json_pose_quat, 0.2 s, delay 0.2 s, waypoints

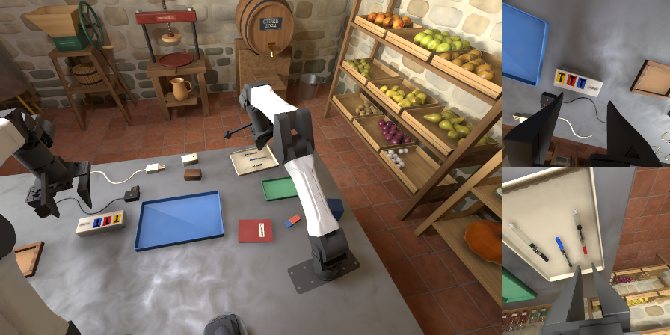R 555 -303 42, 2 -35 -94, 100 -6 4, 20. L 398 297 135, 3 0 -100, 0 100 0, 75. Camera -85 -28 646, 65 -25 -72, -35 -94 0
{"right": {"position": [0.555, -0.303, 0.042], "rotation": [0.136, 0.720, 0.672, -0.112], "gripper": 0.020}, "left": {"position": [0.398, 0.297, 0.135], "rotation": [0.015, 0.000, 1.000, 0.000], "gripper": 0.075}}

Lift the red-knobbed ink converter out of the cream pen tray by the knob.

{"right": {"position": [0.559, -0.295, 0.022], "rotation": [0.141, 0.727, 0.663, -0.111]}}
